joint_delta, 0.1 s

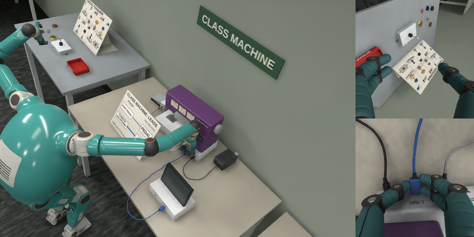R joints 104 85 -82 55 106 -85 -91, 564 -556 39, -1 4 -100, 11 99 4, 12, tips 0 -14 144, 12 15 146, -12 15 146. L joints -14 101 94 113 -114 109 69, 414 540 392, 61 55 -57, 26 54 80, 79, tips 0 49 145, 12 -47 147, -12 -48 147. Torso joints 357. Base. Camera -451 -1057 1418, 61 36 -70, 61 -78 13

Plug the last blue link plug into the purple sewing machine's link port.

R502485502474498500490488t500522489i500481492m500483493 L499501499499500499501501t500501500i500500500m500500500 B500500500
